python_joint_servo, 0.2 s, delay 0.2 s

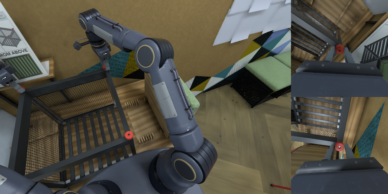R joints -19 58 9 41 -26 90 -77, 614 -37 408, 0 0 -100, 97 24 0, 34. L joints 27 50 49 46 -56 94 127, 614 359 410, 5 0 -100, 85 53 4, 31. Torso joints 578. Base. Camera 42 -26 881, 53 -22 -82, -38 -92 0
right.servo_j([-0.329, 1.006, 0.162, 0.717, -0.454, 1.576, -1.350])
right.gripper.move(0.034)
left.servo_j([0.463, 0.864, 0.861, 0.810, -0.970, 1.641, 2.211])
left.gripper.move(0.031)
torso.move(0.578)
base.move(0.000, 0.000, 0.000)

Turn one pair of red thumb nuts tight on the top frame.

right.servo_j([-0.335, 1.009, 0.150, 0.711, -0.445, 1.580, -1.284])
right.gripper.move(0.024)
left.servo_j([0.465, 0.861, 0.865, 0.820, -0.974, 1.637, 2.148])
left.gripper.move(0.024)
